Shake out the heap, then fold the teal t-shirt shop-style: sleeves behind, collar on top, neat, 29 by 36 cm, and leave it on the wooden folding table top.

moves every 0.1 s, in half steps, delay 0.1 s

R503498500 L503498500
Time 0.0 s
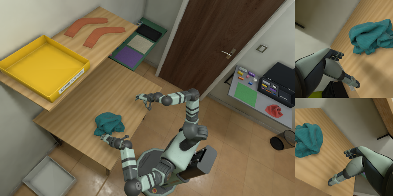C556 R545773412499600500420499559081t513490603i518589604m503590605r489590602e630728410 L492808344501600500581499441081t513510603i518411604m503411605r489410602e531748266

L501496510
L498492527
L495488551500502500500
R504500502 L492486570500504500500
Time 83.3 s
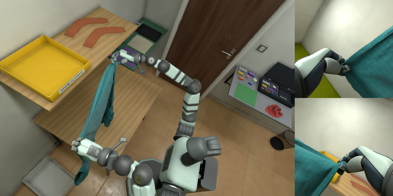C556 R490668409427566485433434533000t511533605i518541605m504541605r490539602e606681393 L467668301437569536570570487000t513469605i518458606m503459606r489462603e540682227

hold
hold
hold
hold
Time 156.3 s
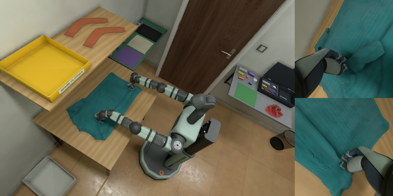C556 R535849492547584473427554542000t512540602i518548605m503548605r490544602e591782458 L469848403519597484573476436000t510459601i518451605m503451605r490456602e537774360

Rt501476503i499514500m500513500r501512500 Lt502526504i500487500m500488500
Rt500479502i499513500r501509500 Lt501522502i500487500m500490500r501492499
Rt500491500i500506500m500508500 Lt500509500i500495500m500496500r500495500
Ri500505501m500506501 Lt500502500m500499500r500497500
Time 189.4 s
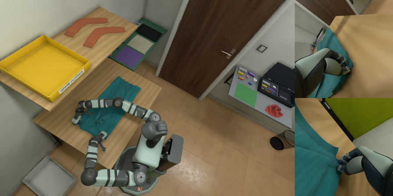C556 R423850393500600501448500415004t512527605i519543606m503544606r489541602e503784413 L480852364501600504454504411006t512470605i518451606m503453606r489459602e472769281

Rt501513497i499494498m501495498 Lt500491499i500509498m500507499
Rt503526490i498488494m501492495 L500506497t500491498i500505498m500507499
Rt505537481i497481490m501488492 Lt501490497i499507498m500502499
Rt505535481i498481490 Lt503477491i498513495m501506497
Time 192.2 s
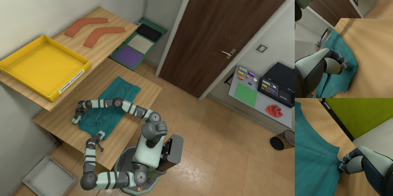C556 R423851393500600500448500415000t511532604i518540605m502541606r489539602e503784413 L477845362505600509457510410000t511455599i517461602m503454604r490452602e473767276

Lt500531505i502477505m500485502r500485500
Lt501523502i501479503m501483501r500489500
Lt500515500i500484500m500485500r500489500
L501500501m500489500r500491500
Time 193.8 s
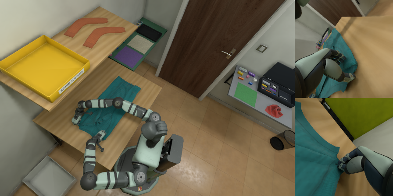C556 R423851393500600500448500415000t511533604i518540605m502541607r489539602e503784413 L477848363505599510460511409051t512493605i518429606m503429605r489428602e472769275

L499518499
L500506500
hold
hold
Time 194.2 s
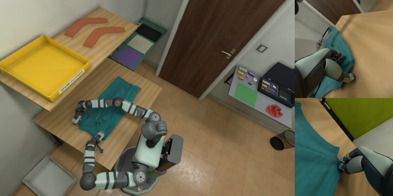C556 R423851393500600500448500415000t511533604i518540605m502541607r489539602e503784413 L476852362505599511460512409052t512493605i518429606m503429605r489428602e472771276

hold
L501502501
L501504501
L503506500
L503508500t500499500
hold
L501506499
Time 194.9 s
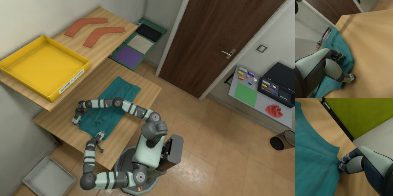C556 R423851393500600500448500415000t511533604i518540605m502541607r489539602e503784413 L476852363505599511460512409053t512494605i518429606m503429605r489428602e472772276

hold
Lt500498500
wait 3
Lt500497500i500501500m500502500r500502500
Lm500501500r500504500
L501504501t500491500i500504500m500502500r500506500
L503504503t501484499i499508500m500504500
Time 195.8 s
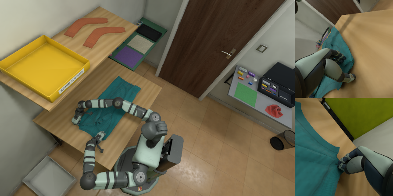C556 R423851393500600500448500415000t511533604i518540605m502541607r489539602e503784413 L476852362504599511460512409051t513493604i518429606m503430605r489431602e472771276

Lt501484498i499508499m500504499r500503500
L506504503t501482497i500510499m500507499r500504500
Lt501483496i500511498m500509499r500507500
L503502503t500489497m500508499r500507500
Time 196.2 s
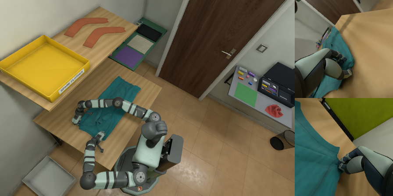C556 R423851393500600500448500415000t511533604i518540605m502541607r489539602e503784413 L476853363505599511460512409026t514475602i517439605m503435605r489436602e471772276

Lt500494499i500507499m500507499r500507500
L503504503t500501501i500503500m500504500r500506500
Lt500503502i500501500r500505500
L503504500t500504502m500502501r500504500
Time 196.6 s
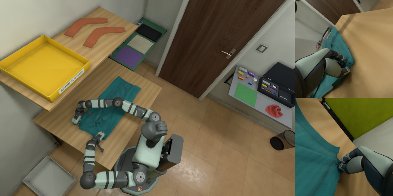C556 R423851393500600500448500415000t511533604i518540605m502541607r489539602e503784413 L476853364505599512460513409012t513469601i517446604m503443604r489444602e471772277

L503506500t500502501i500501500m500502500r500503500
Lt500499500i500502500m500503500
L501506501t500499500r500502500
Lt500500501i500500501
Lt500499500
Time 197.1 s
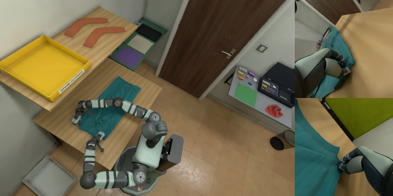C556 R423851393500600500448500415000t511533604i518540605m502541607r489539602e503784413 L477853364505599512460513409012t513471603i517448604m503445604r489448602e471772277

L503506500t501493498i500503500m500503500r500501500
Lt501488496i500507498m500506499r500502500
Lt501487496i500507498
L503506500t501488496i500507498m500506499r500502500
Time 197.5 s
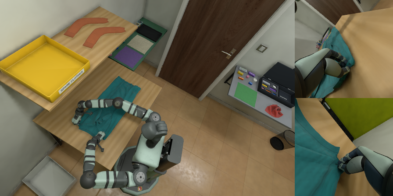C556 R423851393500600500448500415000t511533604i518540605m502541607r489539602e503784413 L477853365505599512460513409006t513467602i518450604m503447604r489450602e471772278

L503506500i500507498r500502500
L503506500t502491497i499507498m501506499r500502500
Li499507498r500502500
L503506500t502490496i499508498
Lm500506498r500502500
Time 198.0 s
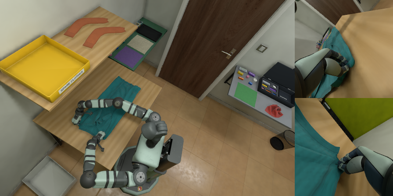C556 R423851393500600500448500415000t511533604i518540605m502541607r489539602e503784413 L477853365505599512460513409001t512464602i517451604m504449605r489452602e471772278

Lt503489495i500509497
Lr500502500
Lm500506498
hold
hold
L501506499
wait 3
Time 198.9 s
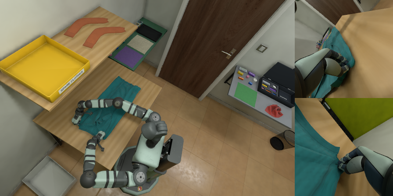C556 R423851393500600500448500415000t511533604i518540605m502541607r489539602e503784413 L477853366505599512460513409001t512464602i518452604m503450605r489455602e471772278

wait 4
R504498502 L503500500497498500500
R504492502499500501500 L503494500496498501500
R504484502496500501500 L504486502496500501500
R506478503 L506476500494500503500
R507472505497500503500 L507472502493500501500t502488495
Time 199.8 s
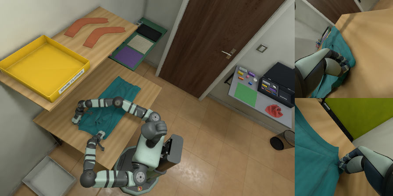C556 R423849393500600499448499415000t511535603i518539605m502541607r489539602e504783414 L477852366504599510461511409000t512464602i518452604m503451605r489455602e472771279

R507472505497500503500 L507472505493500501500
R505474506497500503500 L505472506493500504500
R505474506496500501500 L504472507493502504500
R507472507496500501500 L507474507494502503500
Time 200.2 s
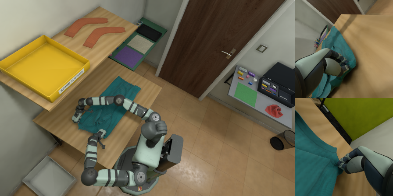C556 R424844394498600497448497415000t511535603i518539605m502541607r489539602e505780417 L478846366502600505461505408000t512464602i518452604m503451605r489455602e473765281

R507474507497500503500 L507474507494502503500
R505478506497500503500 L505478506494502503500
R504484504 L504484504
R504492502 L503492500499500501500
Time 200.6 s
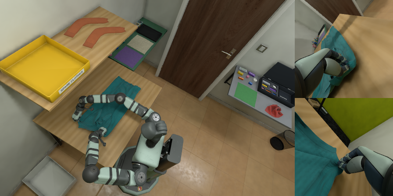C556 R424839396497600494448494415000t511535603i518539605m502541607r489539602e507777419 L479841368501600500459500409000t512464602i518452604m503451605r489455602e475760284

L501496499499500501500
hold
hold
hold
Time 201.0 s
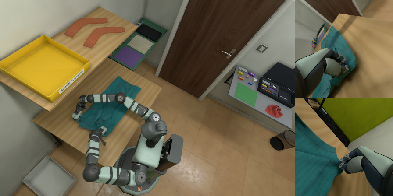C556 R424838396497600494448493415000t511535603i518539605m502541607r489539602e507777419 L479840368500600499459499409000t512464602i518452604m503451605r489455602e476759285

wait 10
R504490502497502503500 L504490502499500501500
R507480505496502504500 L505480506496500501500
R510470510493500504500 L510470510493502504500
R509462513493500504500 L511462515491502505500
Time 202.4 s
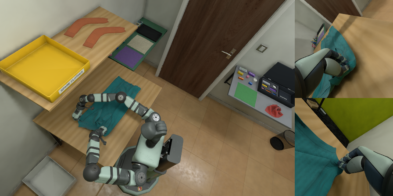C556 R425836397495600492448491415000t511535603i518539605m502541607r489539602e509775422 L479837369499600497459497409000t512464602i518452604m503451605r489455602e477756287

R511460515491500505500 L511458515491502505500
R514460515491500505500 L512458516490502504500
R513460517491500505500 L513460517490502504500
R512460519491500505500 L512462519490502504500
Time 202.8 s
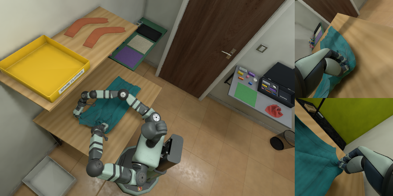C556 R427829400492599486448484416000t511535603i518539605m502541607r489539602e512773426 L481830372496600491458490410000t512464602i518452604m503451605r489455602e480751291

R513462520491500505500 L513462517490502507500
R512462519491500505500 L515462519490502507500e520482533
R512470516491500505500 L514470515493502504500e515488527
R510478510 L510478510494502503500e512492522
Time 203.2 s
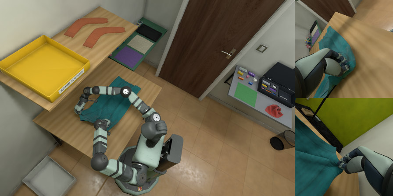C556 R429821404488597480449477417000t511535603i518539604m502542607r489539602e516771431 L483822376492598484457482412000t512464602i518452604m503451605r489455602e485746297

R506488503497500503500 Le508496512
L503496497
L502498496
hold
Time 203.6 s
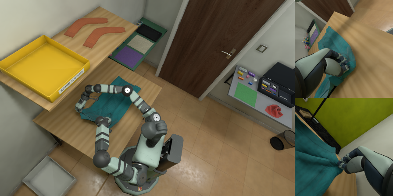C556 R430818406486596477450473418000t511535603i518539604m502542607r489539602e518770433 L484819378491598481457479412000t512464602i518452604m503451605r489455602e487744300

hold
hold
hold
L502498496
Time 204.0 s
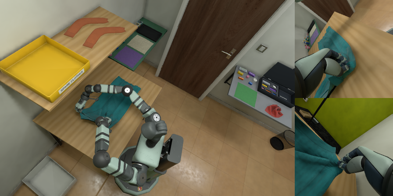C556 R430818406486596477450473418000t511535603i518539604m502542607r489539602e518770433 L484819377491598481457479412000t512464602i518452604m503451605r489455602e487744300

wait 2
L500498497
hold
B500499500
B499495500
B497488500
B496480500
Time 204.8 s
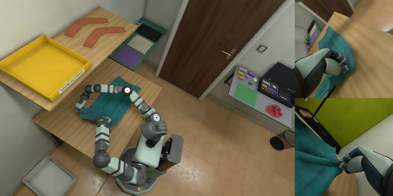C556 R430818406486596477450474418000t511535603i518539604m502542607r489539602e519770434 L484819378491598481457479412000t512464602i518452604m503451605r489455602e488744300

B494472500
B492465500
B490457500
B489452500
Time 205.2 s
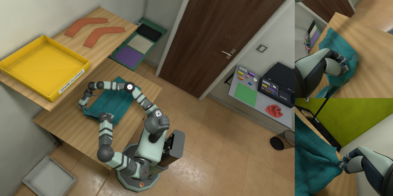C556 R435818416486596478450474418000t511535603i518539604m502542607r489539602e524770444 L489819387491598482457479412000t512464602i518452604m503451605r489455602e493744310

R504498502 B488446500
B488442500
B487438500
B486436500
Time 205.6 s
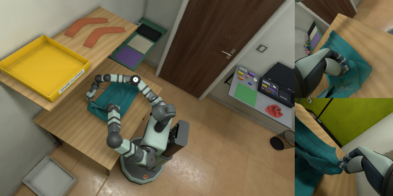C556 R446818436486596478450474418000t511535603i518539604m502542607r489539602e535770464 L500819408491598481457479412000t512464602i518452604m503451605r489455602e504744330

B485434500
B485433500
B485434499
B486435500
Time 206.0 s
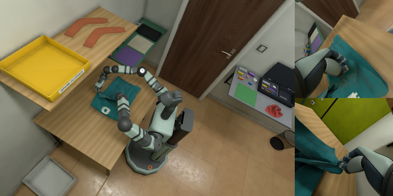C556 R460818462486596477450473418000t511535603i518539604m502542607r489539602e548770489 L514819433491598481457479412000t512464602i518452604m503451605r489455602e517744355

B486437500
B487440500
B488445500
B489450500
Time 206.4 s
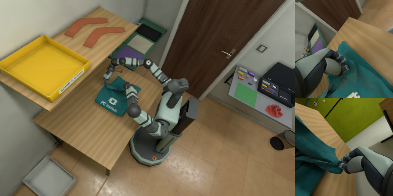C556 R473818486486596477450473418000t511535603i518539604m502542607r489539602e561770513 L527819458491598481457479412000t512464602i518452604m503451605r489455602e530744380

B490456500
B492463500
B494470500
B495478500
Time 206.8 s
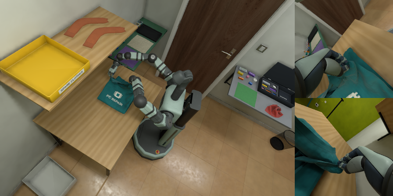C556 R482818504486596477450473418000t511535603i518539604m502542607r489539602e571770531 L537819475490598481457479412000t512464602i518452604m503451605r489455602e540744397

B497485500
hold
hold
hold
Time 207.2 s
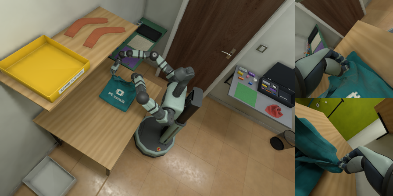C556 R485818510486596477450473418000t511535603i518539604m502542607r489539602e574770537 L540819481491598481457479412000t512464602i518452604m503451605r489455602e543744403

hold
hold
hold
hold
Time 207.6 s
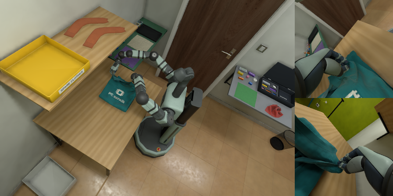C556 R485818509486596477450473418000t511535603i518539604m502542607r489539602e574770537 L540819481491598481457479412000t512464602i518452604m503451605r489455602e543744403

hold
hold
R507504502499500501500 L504504502499500501500
R511510509497500503500 L508510506
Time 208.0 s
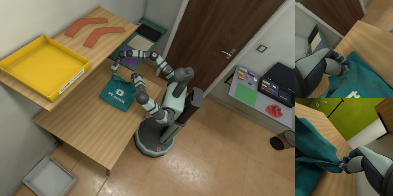C556 R485818509486596477450473418000t511535603i518539604m502542607r489539602e574770537 L540819481491598481457479412000t512464602i518452604m503451605r489455602e543744403

R515516516493500504500 L512518513496500501500
R516520520491500505500 L515522516494498503500
R519526523490502507500 L515526516494498503500
R519524521490502507500 L516526515494500503500
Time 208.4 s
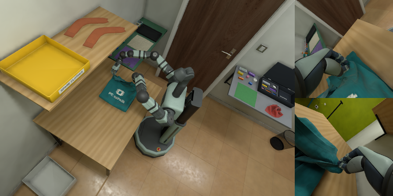C556 R488821513484595473451469419000t511535603i518539604m502542607r489539602e577773541 L541823484489597478457476413000t512464602i518452604m503451605r489455602e544745408

R521524519491500505500t506530483 L516526515494500503500
R519524521491500505500 L515526516496498504500
R518526519490500504500 L514526515496498504500
R516528518490500504500 L512528513494500503500
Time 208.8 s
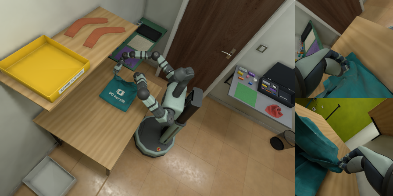C556 R491827518479592467452461422000t511536603i518539605m502542607r489539602e581779547 L544828487488596474458471414000t512464602i518452604m503451605r489455602e545747415

R515530516490500507500 L511530512493500504500
R514532515490500507500t506530482 L511532509493500504500
R512532513491500505500 L511532509494500503500
R512532513491500505500 L510534507494500503500
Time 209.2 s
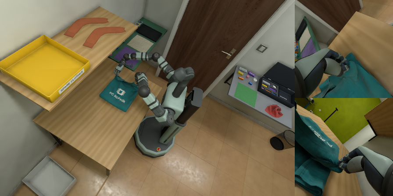C556 R494834522475588459454452425000t511536603i518539605m502542607r489539602e585787550 L547836491485594469460465415000t512464602i518452604m503451605r489455602e547751423

R512532513491500505500 L510534507494500503500
R512532513491500505500 L510532507494500503500
R510526510493500504500 L508526506496500504500
R508518506496502504500 L505518506497500503500
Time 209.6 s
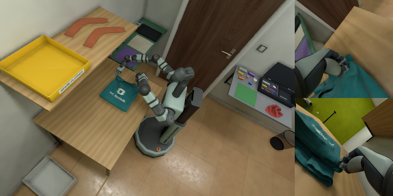C556 R496841524472585454456447428000t511536603i518539604m502542607r489539602e586793551 L548842492484592465460461417000t512464602i518452604m503451605r489455602e549754428

L504510502
R503502497499500501500
hold
hold
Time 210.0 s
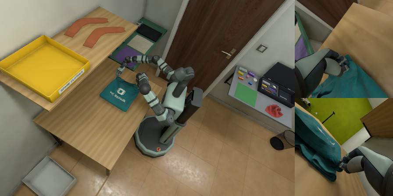C556 R496843526470583452457444429000t511536603i518539604m502542607r489539602e586796551 L549845493483591464460460418000t512464602i518452604m503451605r489455602e550755431

hold
hold
R503496497
R502496496
hold
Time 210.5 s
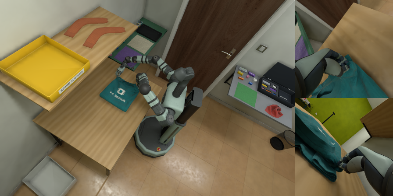C556 R496843525471583452457444429000t511536603i518539604m502542607r489539602e586796551 L549845493483592464460460417000t512464602i518452604m503451605r489455602e550755431

hold
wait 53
Le493510501
Le482524498
Le473538498
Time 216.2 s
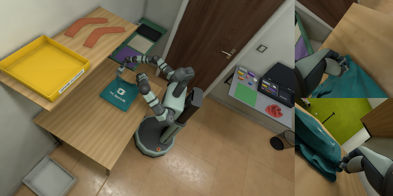C556 R496843525471583452457444429000t511536603i518539604m502542607r489539602e586796551 L549845493483592464460460417000t512464602i518452604m503451605r489455602e548757430

Le473544498
Le475546499
Le477550502
Le481550504
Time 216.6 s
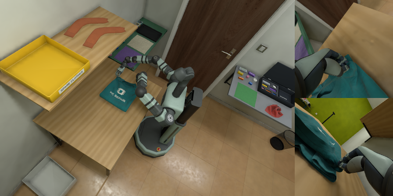C556 R496843525471583452457444429000t511536603i518539604m502542607r489539602e586796551 L549845493483592464460460417000t512464602i518452604m503451605r489455602e543764429

L503498497e486550505
R503498500499500501500 L503498500499500501500e495534510
R506498503497500503500 L504500502
R507500507493500504500 L508500506497500503500
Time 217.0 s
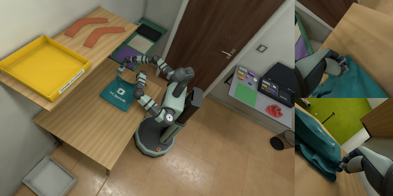C556 R496843526470582452457443430000t511536603i518539604m502542607r489539602e586796551 L549845493482591463460459418000t512464602i518452604m503451605r489455602e540773430

R508500512490500507500 L510502507497500503500
R509502513490500507500 L511502509494498503500
R509502513488500505500 L511502509
R508502512488500505500 L511502509497500503500e523488522
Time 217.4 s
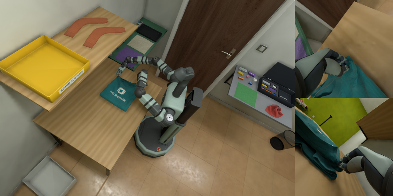C556 R498844528467577446460437434000t511536603i518539604m502542607r489539602e587800551 L551845495481590460462456419000t512464602i518452604m503451605r489455602e543773433

R507502510490500507500 L510502507497500503500e523484519
R507502507491500505500 L508500506497500503500e521494519
R507500507493502504500 L507500505
L504500502499500501500
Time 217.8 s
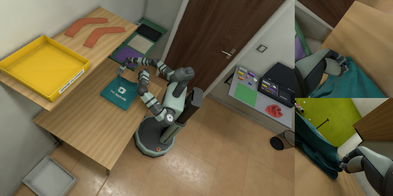C556 R499845531464572440462431439000t511536603i518539604m502542607r489539602e588806551 L552846497480588458462453420000t512464602i518452604m503451605r489455602e547771437

R503498500
R503498497
hold
hold
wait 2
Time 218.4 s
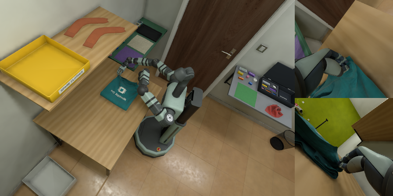C556 R499845531463571440462430440000t511536603i518539604m502542607r489539602e588807551 L552846498479588458463453420000t512464602i518452604m503451605r489455602e548771438

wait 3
R502496496504500499500t506528484i498482490m502487492 L502498496503500497500t502489496
R502494496507500496500t504520491i499489494m502492494r500502501 L502496496507500496500t502496499i500505499m500502499r500498500
R502492496510498496500t502503499i500504501m501502498r500507501 L500494497509500495500t501507501i500497500m500497500r500492500
R502492496510498496500t502498501i500504501r500506500 L501494499509502495500t500509503i500497501r500493500
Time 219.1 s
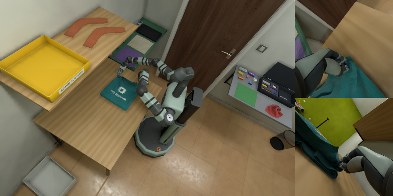C556 R499844531465574442461432437000t511537603i517540605m503543607r489540602e589805551 L552846498481590460462456419001t512464602i518451605m503451605r489454602e546771436

R503492497509500495500t503493502i501508501m500504498r500507500 L501496499509502495500t500513502i500493500m500494500r500492500
R504494499509500495500t502488502i501512500m500506498r500507500 L503496497510500496500t500513502i500491501m500492501r500492500
Rt501486501i500512499m500511498r500510500 Lt500508500r500493500
R502496496t500489500i500511500m500510500r500510500
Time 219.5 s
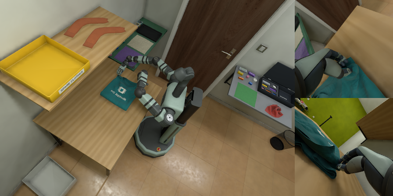C556 R499843531467578447460438433008t513529605i518550606m503549605r489548602e588801552 L552845498484593466460463416022t512478605i518444605m503444605r489444602e543772433

Ri500505500r500508500 Lm500499500
hold
hold
R504498502501500499500t499500500 L504498502501500499500
R508498506504500496500 L507498507503500497500
